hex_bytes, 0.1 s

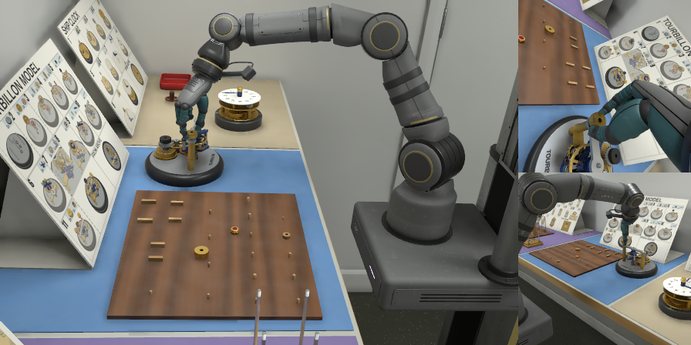R -108 512 1107, 0 100 0, -67 0 -74, 11, tips 12 22 104, 13 54 106, 6 38 53. Base. Camera 1477, 3 47 88, 100 -6 0

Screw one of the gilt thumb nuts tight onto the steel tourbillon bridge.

7F9802803800800A10FFF800800800800800800800800800800800800
